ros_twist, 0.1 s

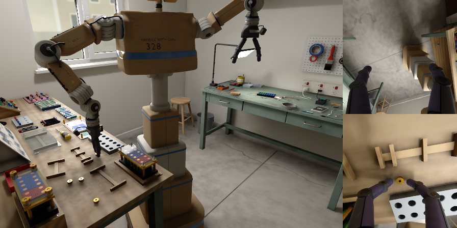R 189 -401 822, 0 0 -100, -99 -13 0, 30, tips 0 -23 146, 0 23 147. L 362 303 1242, 0 0 -100, 0 -100 0, 126, tips 0 75 146, 0 -74 147. Base. Camera 1157 -441 1371, -85 38 -36, 41 91 0

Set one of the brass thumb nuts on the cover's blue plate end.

right_twist: {linear: {x: 0.002, y: 0.000, z: -0.006}, angular: {x: 0.00, y: 0.00, z: 0.00}}
right_gripper: {position: 0.030}
right_thumb: {thumb_x: 0.000, thumb_y: 0.000, thumb_z: 0.000}
right_index: {index_x: 0.000, index_y: 0.000, index_z: 0.000}
left_twist: {linear: {x: 0.000, y: 0.000, z: 0.000}, angular: {x: 0.00, y: 0.00, z: 0.00}}
left_gripper: {position: 0.126}
left_thumb: {thumb_x: 0.000, thumb_y: 0.000, thumb_z: 0.000}
left_index: {index_x: 0.000, index_y: 0.000, index_z: 0.000}
cmd_vel: {linear: {x: 0.000, y: 0.000}, angular: {z: 0.00}}
